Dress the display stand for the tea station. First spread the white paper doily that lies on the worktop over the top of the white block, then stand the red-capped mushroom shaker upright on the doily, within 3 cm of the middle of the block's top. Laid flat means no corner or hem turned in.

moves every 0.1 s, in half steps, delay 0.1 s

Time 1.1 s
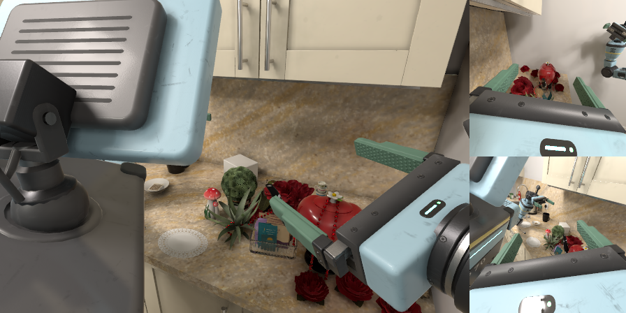C524 R518536311458506591583463541110e531607242 L473555415593507463462514408110e385618428

hold
R500502500 L500502500
R502504501e491502496 L502504501e496500492
Re482500495 Le494496484
Re474496492 L500502500e492494480
Re470496491 Le490492476
Re465492490 Le490490473
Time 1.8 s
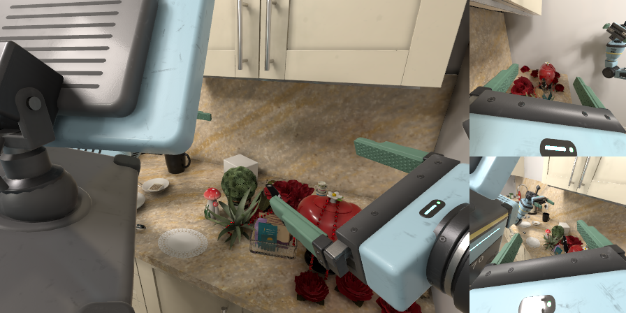C524 R518536311458506591583463541110e528606241 L473555415593507463462514408110e384617425

Re464490489 Le490488473
Re464488489 Le490488476
R500502500e470490491 Le492490480
Re477490494 L500500500e495492487
R500500500 L499498502e497494493
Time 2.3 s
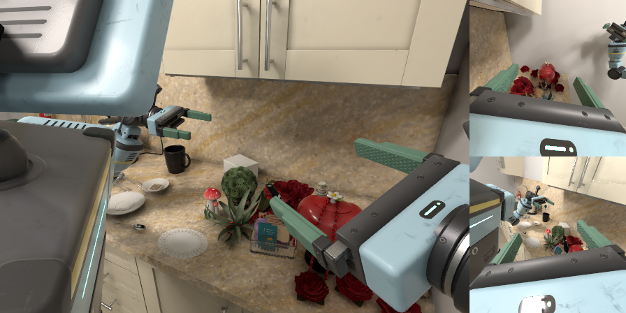C524 R518536311458506591583463541110e518603239 L473555415593507463462514408110e382614418

hold
L500500500
hold
hold
hold
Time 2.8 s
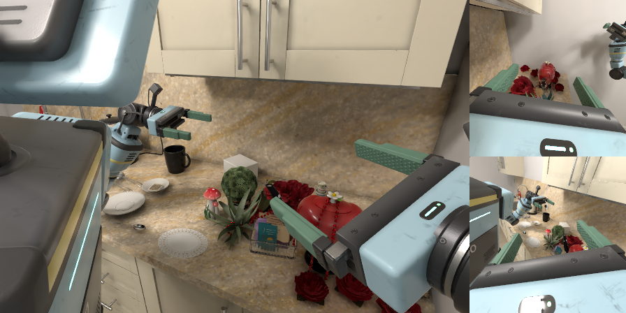C524 R518536311458506591583463541110e517602238 L473555415593507463462513408110e381614417

Le492494501
Le471480504
Le452466505
Le449460506
Le453460504
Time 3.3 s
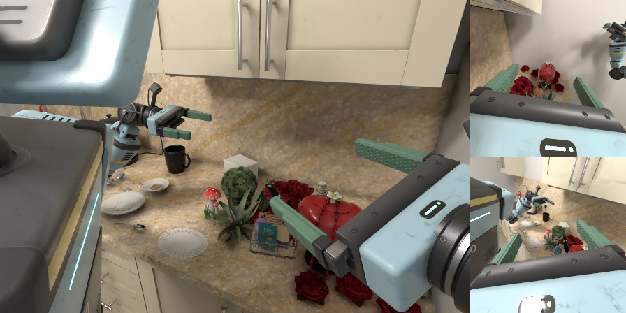C524 R518536311458506591583463541110e517602238 L473555415593507463462513408110e375610418

Le456458503
R500500500 Le459458503
Le462458502
L500498500e466458503
Le467458501
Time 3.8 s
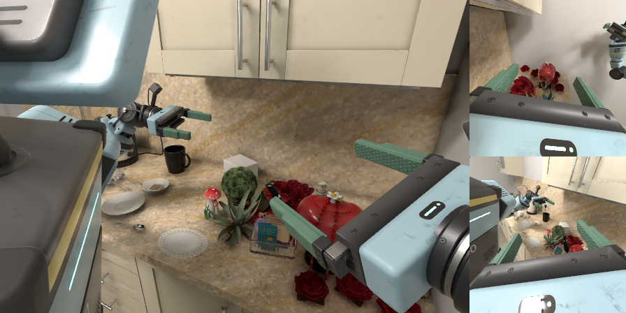C524 R518536311458506591583463541110e517602238 L473555415593507463462513408110e364598419

Le470456501
Le473456500
Le477458501
Le477460498
Le481464499
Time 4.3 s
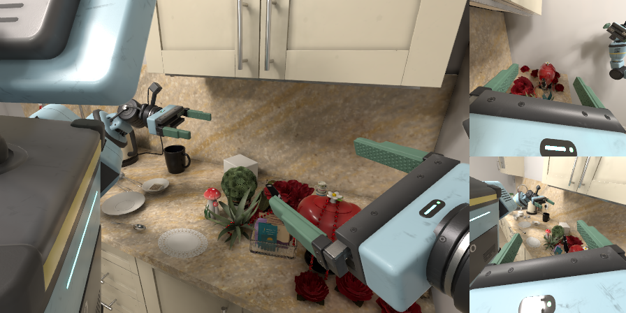C524 R518536311458506591583463541110e517602238 L473554415593507463462513408110e356586419

hold
hold
hold
R495506507497500500492 L517532483505500496495
R491514513496502499483 L534564465511500491491
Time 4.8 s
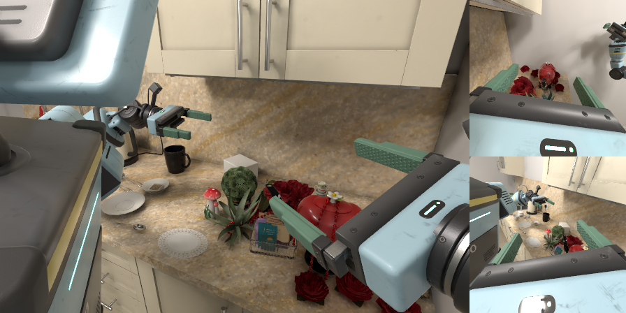C524 R518536311458506591583463541110e517602238 L473555415593507463462513408110e353581419

R489518519496502499500 L542578458515502489500
R488518521496502502492 L542580458519502487495
R484520523494502501500 L542584454520500485500
R484524523493502500491 L538582449520498485496
R483526525493504500500 L534580438522498486500
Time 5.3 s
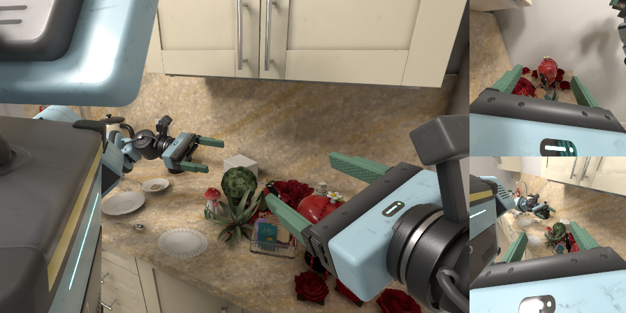C524 R515541316460510591584465541085e516604239 L484575404593501463464531412096e358589419

R479528529492504501492 L529578430522498486495
R480530532492504501500 L524572424519498487500
R479534534492504501491 L522568420516498487495
R474538538492504501500 L517564417518496488500
R472538539490504500492 L511558418518496488496
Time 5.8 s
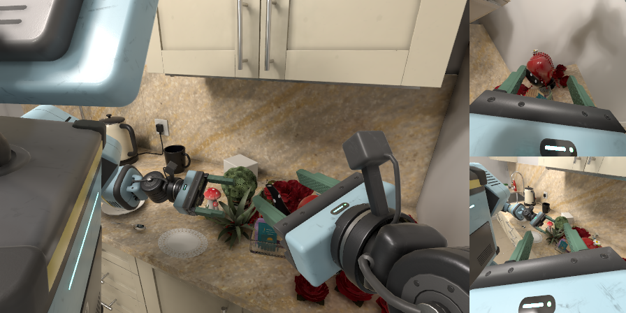C524 R509549324463517591586470541059e514607240 L492594384593494465473551419082e365602417

R472542544487504501500e491512520 L506556421517494493500e538518512
R469546547487506501491 L502556428518492495495e542514517
R467548550486506502500 L495556438520492499500e533516509
R464550551486506502492 L489550446520492502495e520522492
R462552554486506502500 L482546456519492504500e504520483
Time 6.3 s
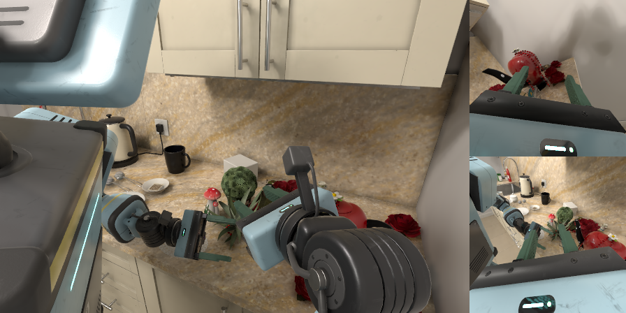C524 R500562338467528590588476540036e511611247 L493610363596493471484568428068e375610418

R460558557484506501491 L473544466520492502496
R457562561483508500500 L459538481523496502500
R455564564482508502492 L449532493523498502495
R454564565483508503500 L437528507523500502500
R457564565483508503497 L426524519524502500495
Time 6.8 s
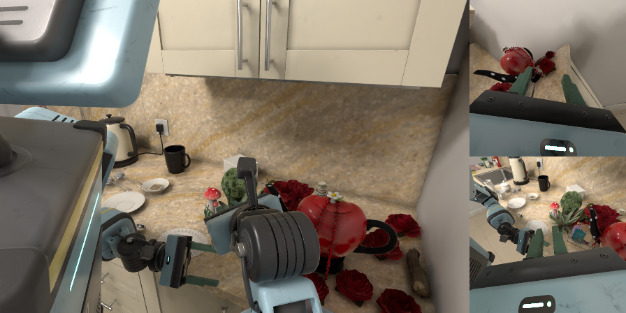C524 R489577353472540587591483538017e507614255 L485620357597499476486580442059e369609415

R457564565482508502500e470510553 L417520525526502501500
R455564564482508502500e468510553 L413518529526502501496e497400559
R455564564483508500500e469506551 L410518530528500502500e511402557
R456564562483508500500e469504551 L410520530529496504495
R455564564483508503500e465502554 L414522528533492506500
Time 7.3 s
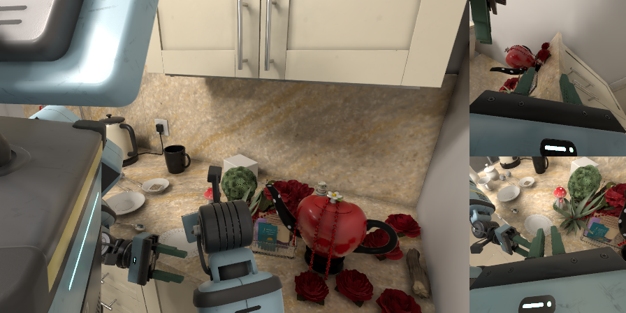C524 R476596373478555580594491532014e497617272 L459627364597508476484593466045e366580430

R455564564483508503500e468496553 L420524527533488509496e518460523
R456562562482506502500e485480548 L431526522532484510500e514482512
R460556557484506501500e502466546 L443526519530484509500e500498500
R477532533492504501500e524460524 L468518511520490507500e493504495
R493510510497502500500e544456504 L488508504e497502498
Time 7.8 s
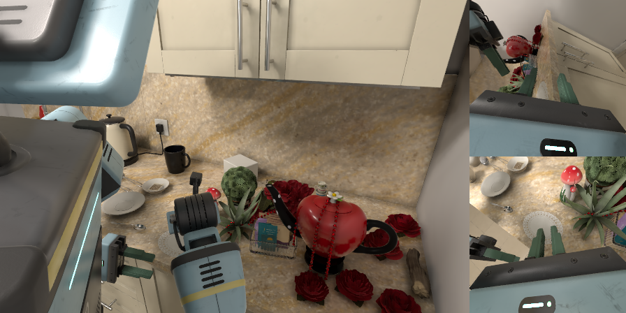C524 R465612389481566573596497528014e494613283 L442632370598519490480597490041e368574432

Re549452496
R504498498e548450495
R503496500e544446497
Re540444499
R500498500e537440499
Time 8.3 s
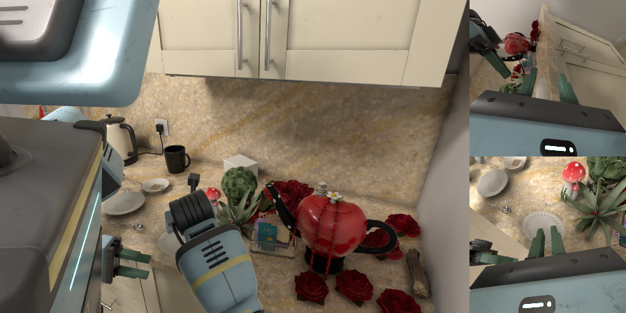C524 R464613390482567572596498527014e505600283 L440634370597521492478597492041e368574432

Re532440500 L500500500500500500495
R495508511497502500500e512456514 L493506503506496502500
R482526526494504501500e485484531 L484518506515490506500
R478528528493502500500e476502534 L481518506515490506500
R483518520494502501500e481504523 L490508503508494503500
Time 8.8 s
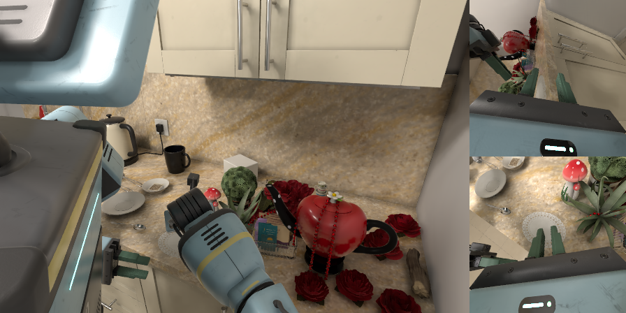C524 R462616392482569571597499525014e510588287 L439635371597523497477597497036e365575430

R493512510
R498506506
hold
R497500500498500499500
hold
